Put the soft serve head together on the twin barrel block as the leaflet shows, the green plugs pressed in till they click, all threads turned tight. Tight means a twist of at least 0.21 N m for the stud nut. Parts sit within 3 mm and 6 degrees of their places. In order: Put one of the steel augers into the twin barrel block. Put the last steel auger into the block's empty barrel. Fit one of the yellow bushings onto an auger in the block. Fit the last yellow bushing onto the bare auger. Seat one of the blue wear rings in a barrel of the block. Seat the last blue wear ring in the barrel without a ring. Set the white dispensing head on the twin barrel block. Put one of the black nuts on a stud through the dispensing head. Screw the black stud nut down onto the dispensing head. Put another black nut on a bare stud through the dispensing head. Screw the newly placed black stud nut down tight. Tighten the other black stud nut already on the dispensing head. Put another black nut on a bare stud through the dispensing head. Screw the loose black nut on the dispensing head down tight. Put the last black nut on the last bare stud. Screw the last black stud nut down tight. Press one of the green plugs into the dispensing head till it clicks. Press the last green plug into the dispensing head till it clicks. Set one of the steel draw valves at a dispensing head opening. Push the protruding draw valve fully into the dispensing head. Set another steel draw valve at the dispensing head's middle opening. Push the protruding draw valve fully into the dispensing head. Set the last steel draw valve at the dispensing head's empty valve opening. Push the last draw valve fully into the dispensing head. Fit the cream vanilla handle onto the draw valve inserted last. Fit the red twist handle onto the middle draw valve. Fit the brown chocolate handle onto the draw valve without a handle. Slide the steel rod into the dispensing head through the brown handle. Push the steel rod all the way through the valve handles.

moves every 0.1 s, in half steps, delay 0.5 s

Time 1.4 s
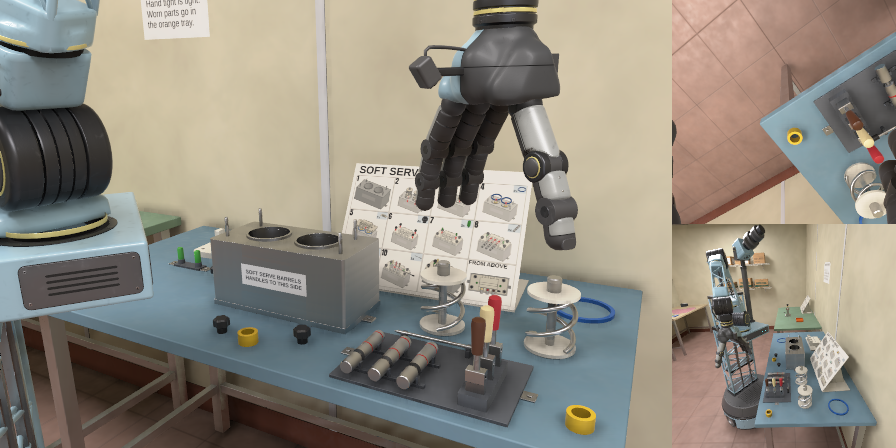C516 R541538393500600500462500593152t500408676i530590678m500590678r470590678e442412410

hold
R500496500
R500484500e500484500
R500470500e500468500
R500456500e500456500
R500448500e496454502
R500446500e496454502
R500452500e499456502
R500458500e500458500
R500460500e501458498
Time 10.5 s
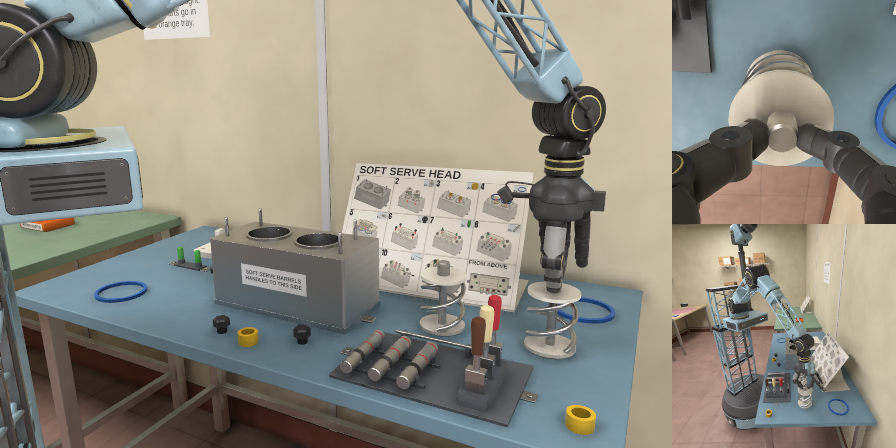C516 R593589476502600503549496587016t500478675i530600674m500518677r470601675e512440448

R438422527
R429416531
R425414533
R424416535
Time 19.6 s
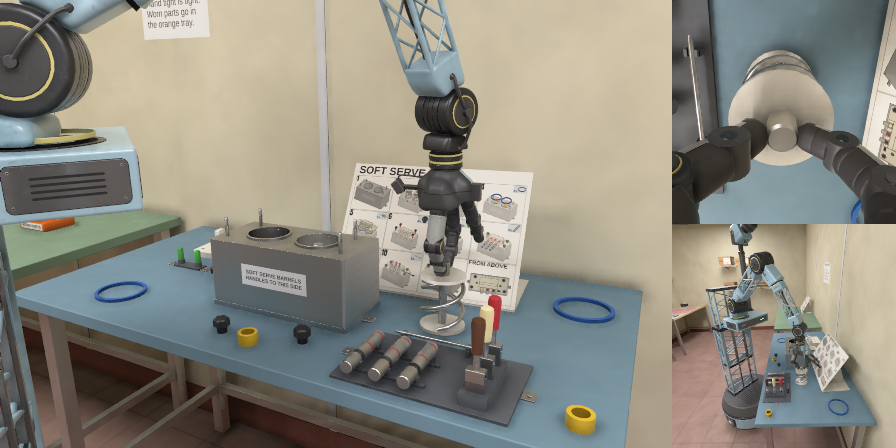C516 R549589500502600503549496587017t500477675i530620661m500518677r470620661e498422463

R471426512i500492505r500492505
R456418522t500523490i500492505r500492505
R446408525i500492504r500492504
R439404526
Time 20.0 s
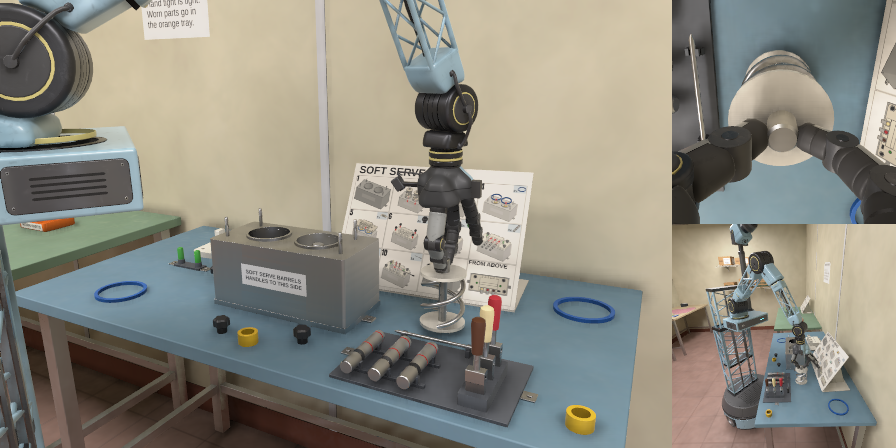C516 R549585500502600503549496587017t500478675i530610668m500518677r470610668e496419462

R438404527i500496502m500465482r500496502
R437406529i500497501r500497501
R437406529
R431410530
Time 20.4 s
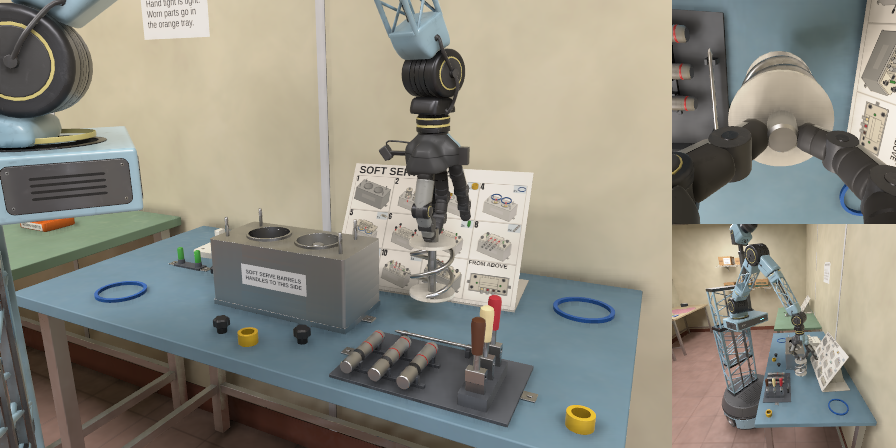C516 R541569503503600504549496587017t500478675i530600674m500518677r470600674e484406461

R425416533
R417432538
R409450544
R401474544
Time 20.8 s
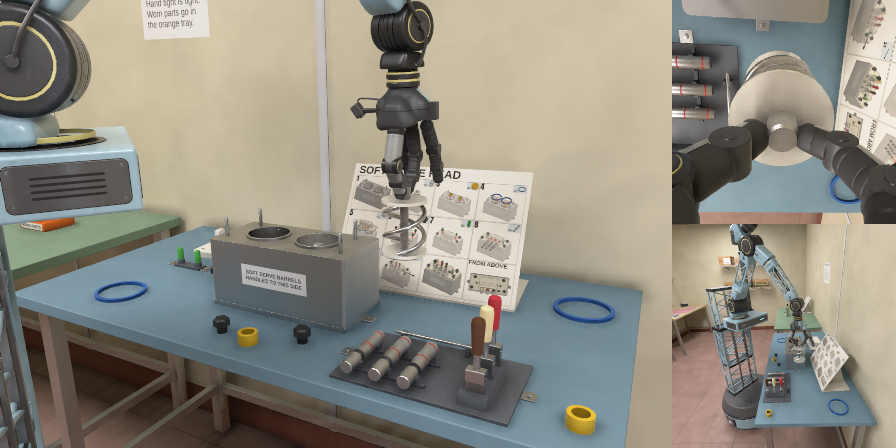C516 R528550509503600503549496587017t500478675i530595676m500518677r470595676e467393460

R397494547
R395512547
R397522547
R397526547
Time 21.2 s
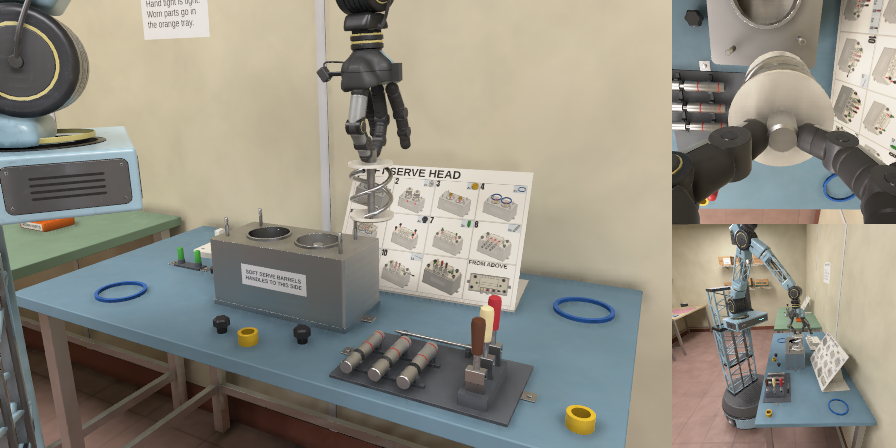C516 R511535516503600503549496587017t500478675i530595676m500518677r470595676e450384459

R399528545
R401528544
R406528540
R425526533
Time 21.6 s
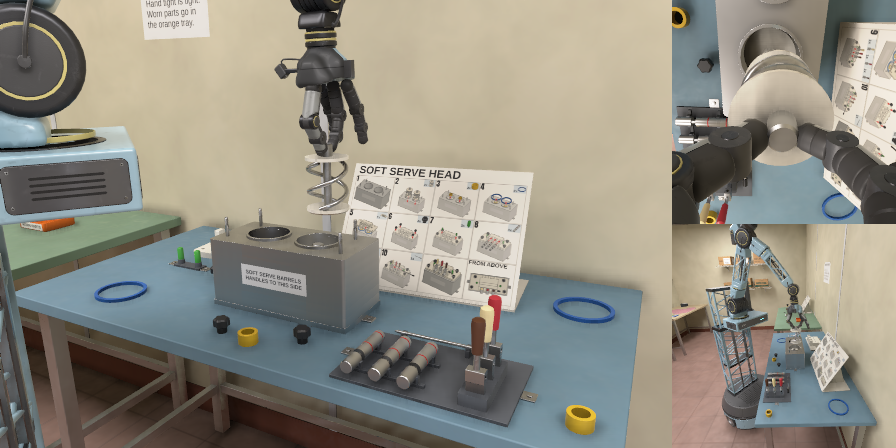C516 R489537526503600503549496587017t500478675i530595676m500518677r470595676e441381463

R445522524
R473512514
hold
hold
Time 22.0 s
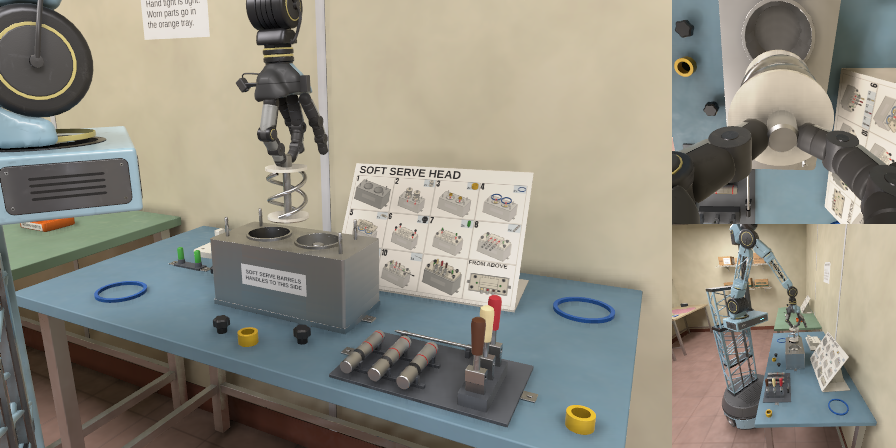C516 R469543535503600503549496587017t500478675i530595676m500518677r470595676e437382470

hold
R502514501
R502528501503502499500
R503536499
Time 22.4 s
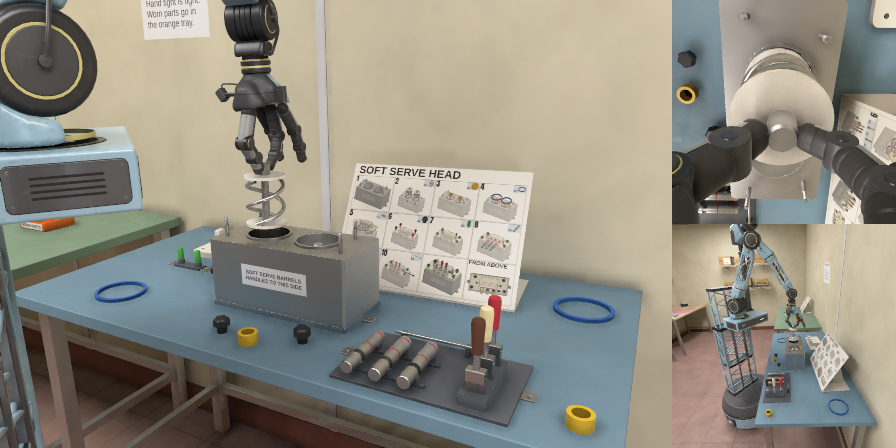C516 R462547538502600503549496587017t500478675i530595676m500518677r470595676e436383474

R500534500e525516520
R499548497e531524534
R501564498e532532551
R498584499e531544571
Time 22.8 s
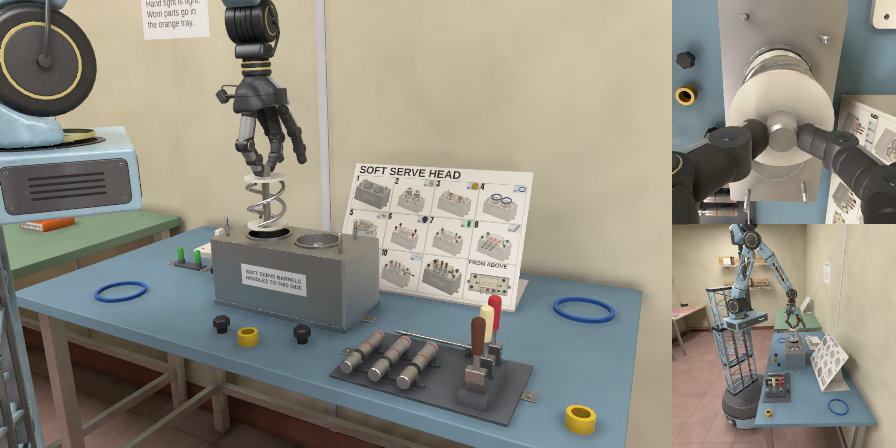C516 R462550538502600504549496587017t500478675i530595676m500518677r470595676e438384476

R497592501e529552582
R500590500e523556583
R500578500e514552575
R499562497e507544561
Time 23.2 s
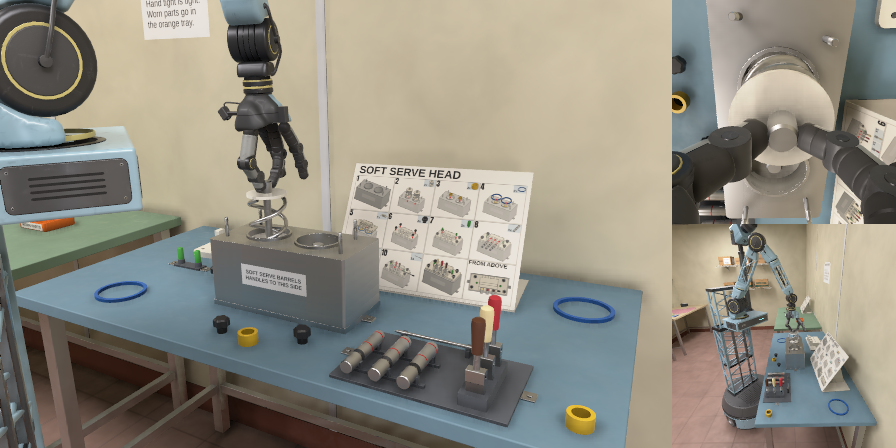C516 R462560538502600504550495587017t500478675i530595676m500518677r470595676e444389484

R499546497
R500524500
R500508500
hold
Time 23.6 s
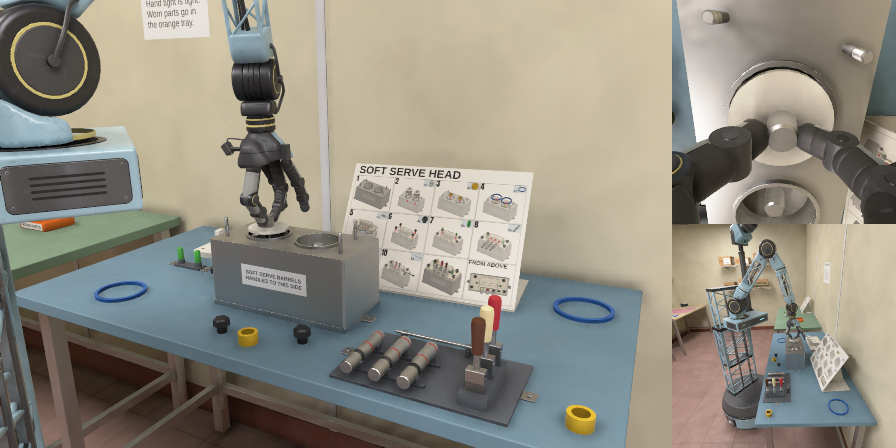C516 R462579538502600504550496587017t500478675i530595676m500518677r470595676e450400500

hold
Rt500518493m500473488
Rt500506498m500491497
Rt500499500m500501500
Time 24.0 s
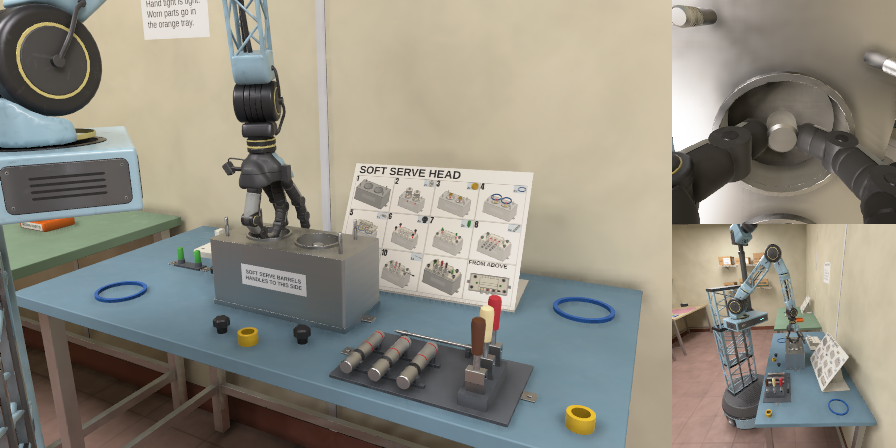C516 R462585538502600504550495587017t500478675i530595676m500517677r470595676e451405507

hold
hold
Rt500500499m500501500
R500496500t500498500m500504500
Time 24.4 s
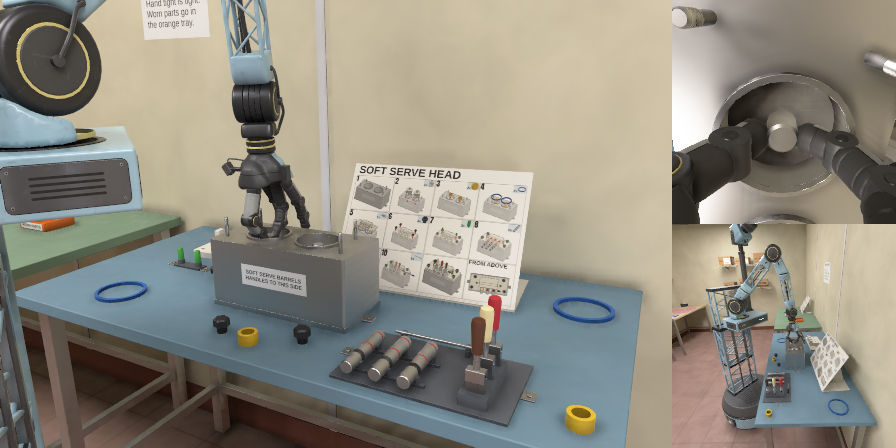C516 R462585538503600505550495587018t500477675i530595676m500518678r470595676e450405507

R500488500t500493500i500510495m500511500r500510495
R500468500t500488500i500517491m500516500r500519489
R499448497500504500500t500487500i500517490m500514500r500520488
R499442487498520499500t500487500i500516489m500511500r500518488
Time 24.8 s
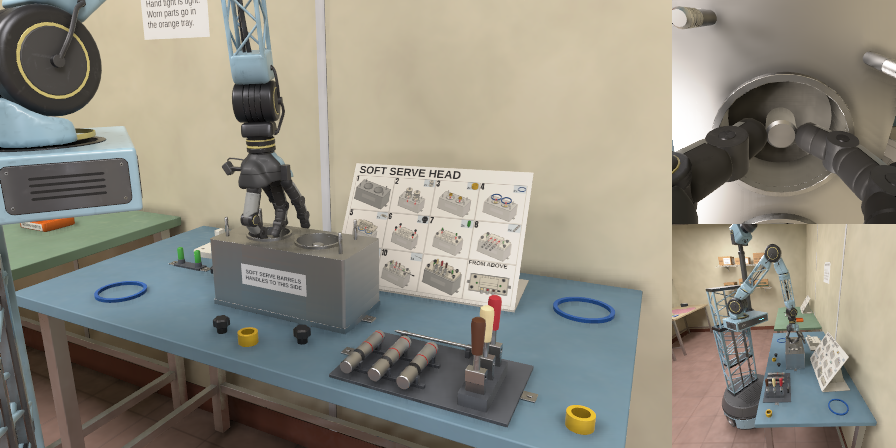C516 R462585538503600504550495587020t500475675i530595676m500518678r470595676e450404507

R497452475498540496500t500488500i500513491m500510500
R495472466496556495500i500509493m500508500r500507494
R492490460494566494500t500496500i500505496m500505500
R493500458493572493500i500503497
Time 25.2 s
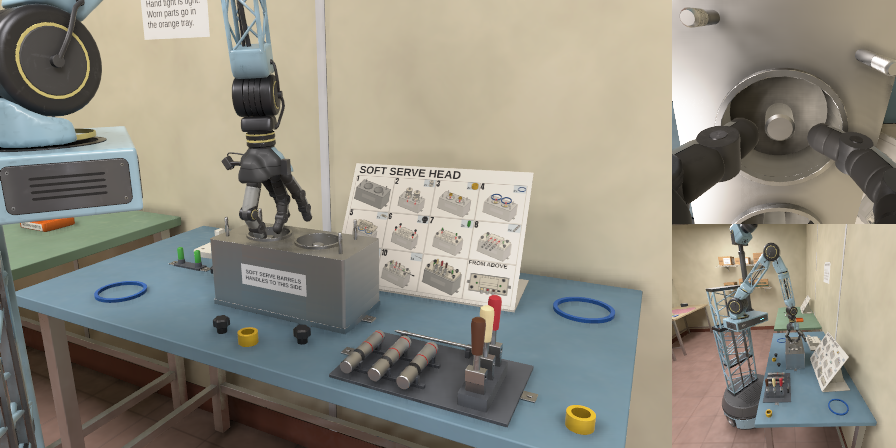C516 R462579538503600504551495586045t500465676i530610668m500533678r470611667e449400501

R493502458491574492500
R493504455490574494500i500501499r500501499
R494504454492574495500
R495506455490574496500
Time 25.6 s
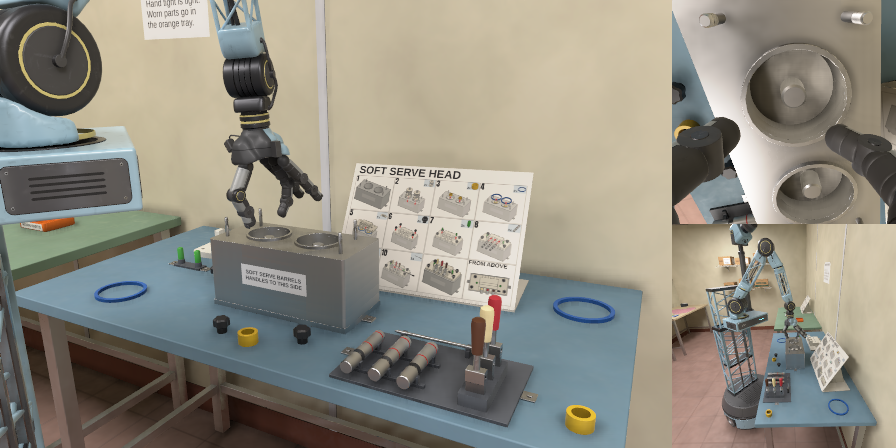C516 R461572532507600501578495562065t500454675i530623659m500543678r470623658e438394499

R495508455489574498500
R496512457488574500500
R497516456490574501500
R498520454489574503500
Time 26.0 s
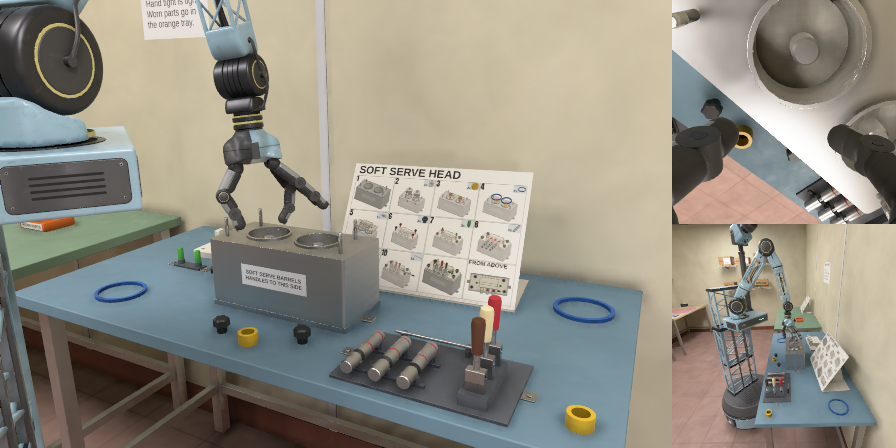C516 R460573522508599491599493514065t500454675i530625657m500543678r470624657e428394504

R497522453491574504500
R498524454492574505500
R497524453491574506500
R499526452493574507500
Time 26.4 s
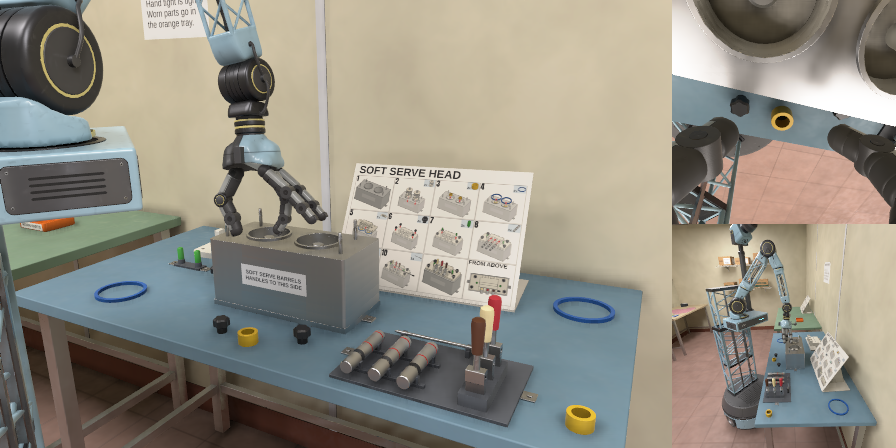C516 R459575513501598481592492461065t500454675i530625657m500543678r470625657e428397509

R497526453495574508500
R498528454497572508500
R498530454497568508500
R498546458499562509500e594544481
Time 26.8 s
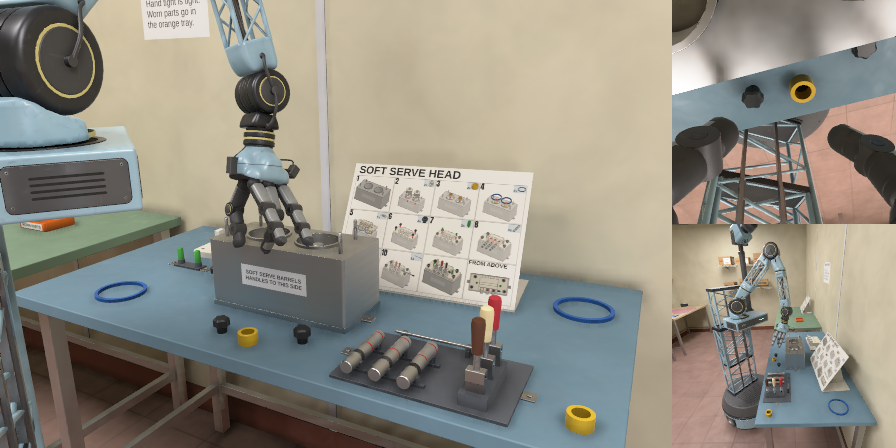C516 R458580504488597478564490424066t500454675i530625657m500543678r470625657e434401511

R497566463500554507500e598568498
R499574471501542506500e596574501
R500566481501526503500e585566489
R499544490501512503500
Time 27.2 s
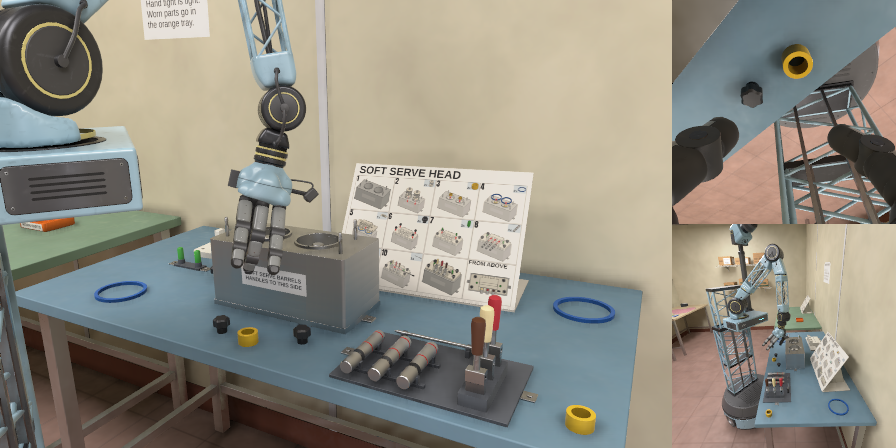C516 R457586494471595486511489401066t500454675i530625657m500543678r470625657e454407507

R499520497
hold
R500498500501500498500
hold
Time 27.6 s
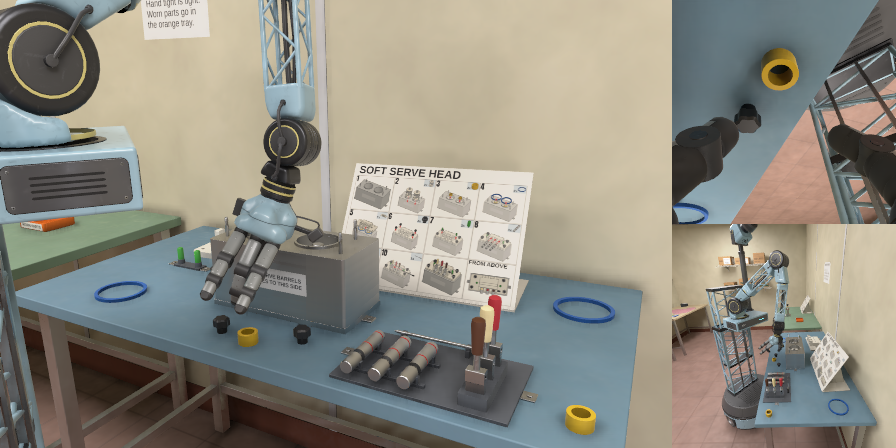C516 R457600488464593496480488403066t500454675i530625657m500543678r470625657e473421507

hold
R498514499t500504500m500496500
R499538497t500507500m500493500
R500552496t500510500m500490500
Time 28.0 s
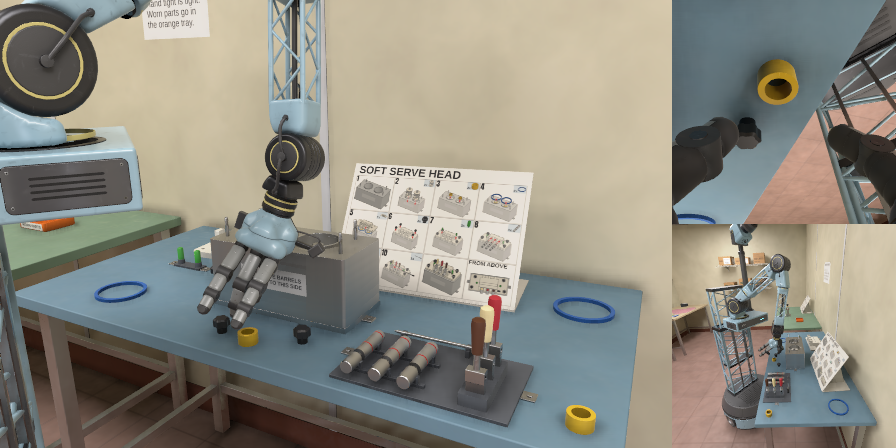C516 R457602488464593497479488403066t500454675i530625657m500543678r470625657e477424506

R501548498t500511500m500489500
R500542500t500512500m500489500
R500540500t500511500m500490500
R500530500t500507498i500498502m500489497r500498502
